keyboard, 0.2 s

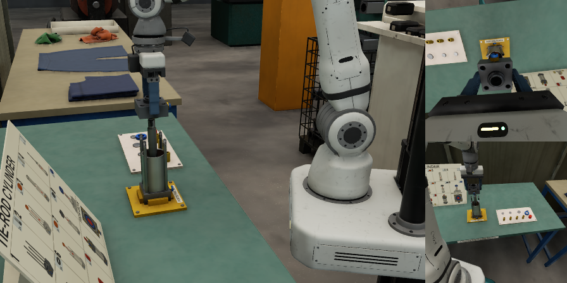R -134 327 993, 0 100 -2, 30 -2 -95, 65. Base. Camera 573, 0 39 92, 100 -1 0

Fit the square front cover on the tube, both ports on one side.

> d1 f7 i1 e1 x11
